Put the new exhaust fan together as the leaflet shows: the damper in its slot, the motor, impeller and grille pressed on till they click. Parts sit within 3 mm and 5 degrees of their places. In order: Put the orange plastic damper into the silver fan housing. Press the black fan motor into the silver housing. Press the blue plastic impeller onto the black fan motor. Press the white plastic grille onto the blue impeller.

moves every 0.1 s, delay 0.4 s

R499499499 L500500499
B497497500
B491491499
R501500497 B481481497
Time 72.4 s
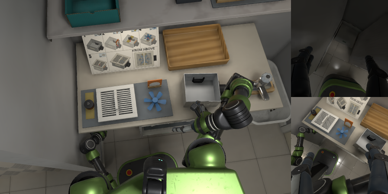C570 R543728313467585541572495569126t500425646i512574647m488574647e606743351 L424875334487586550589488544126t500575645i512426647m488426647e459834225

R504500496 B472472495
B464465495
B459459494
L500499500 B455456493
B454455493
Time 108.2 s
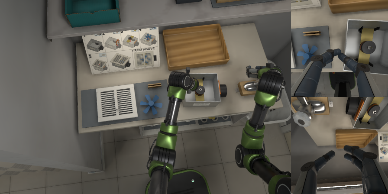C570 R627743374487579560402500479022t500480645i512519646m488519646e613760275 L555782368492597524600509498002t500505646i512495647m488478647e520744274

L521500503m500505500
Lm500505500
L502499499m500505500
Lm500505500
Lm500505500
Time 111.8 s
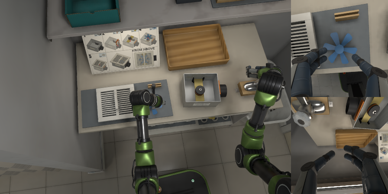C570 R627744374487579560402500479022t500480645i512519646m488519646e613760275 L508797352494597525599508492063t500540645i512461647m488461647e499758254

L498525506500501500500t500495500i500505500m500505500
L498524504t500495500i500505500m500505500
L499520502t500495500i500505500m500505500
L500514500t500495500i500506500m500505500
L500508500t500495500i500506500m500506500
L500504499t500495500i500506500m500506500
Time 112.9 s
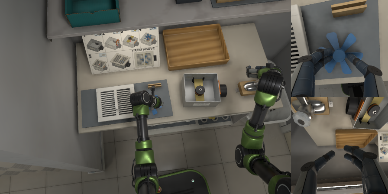C570 R627744374487579560402500479022t500480645i512519646m488519646e613760275 L507809355494597525599508490036t500527645i512475647m488474647e499757256

Lt500499499i500502499m500502499
Lt500487495i500511496m500510496
Lt500475489i500521492m500519492
L500497499t500467483i500527488m500525489
L500486499t500469484m500525489
L502474500i500527488
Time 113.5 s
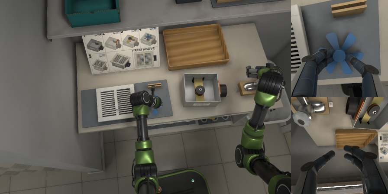C570 R627744374487579560402500479022t500480645i512519646m488519646e613760275 L507810355494597525599508490025t500522645i512480647m488481647e499757256

L509464502
L518458504
L530455507500499500500
L539454509500498500500
L548457511500497500500
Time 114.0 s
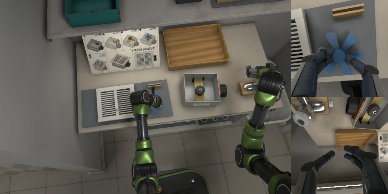C570 R627744374487579560402500479022t500480645i512519646m488519646e613760275 L508803355494597525599508490022t500520644i512481647m488481646e499757257

L554463513500497500500
L559474514500497500500
L563484515500497500500
L565493515500497500500
L566498516500497499500
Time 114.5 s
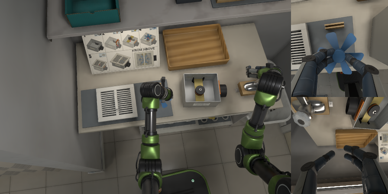C570 R627744374487579560402500479022t500480645i512519646m488519646e613760275 L524786359493597525599509493022t500520644i512481647m488481646e505754263

L566501516500497499500
L566501516501497499500
L564501515501497500500
L561501514
L551501511501498499500
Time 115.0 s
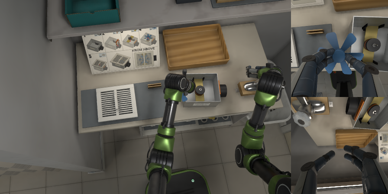C570 R627744374487579560402500479022t500480645i512519646m488519646e612760275 L551782365492597524600509498022t500520644i512481647m488481646e517747271

L539500508
L522500504501499499500
L510499502
hold
hold
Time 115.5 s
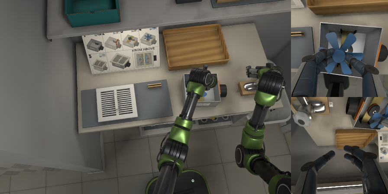C570 R627744374487579560402500479022t500480645i512519646m488519646e612760275 L575783371491597524600509501022t500520644i512481647m488481646e529737278

L499499498
hold
hold
hold
hold
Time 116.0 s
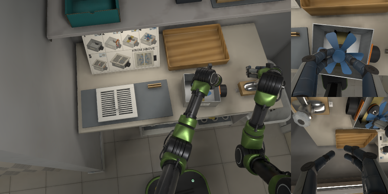C570 R627744374487579560402500479022t500480645i512519646m488519646e612760275 L578783372492597524600508501022t500520644i512481647m488481646e530735279

Lt500471485i500528487m500526488
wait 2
L499505498499500501500
L499512498
L499517498499501502500
L499518498499501502500
L499515499
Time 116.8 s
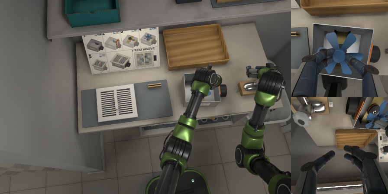C570 R627744374487579560402500479022t500480645i512519646m488519646e612760275 L578784372491597524600508501022t500520644i512481647m488482646e530735278

L499513499
L499512499
L499513498
L499513498
L499513498
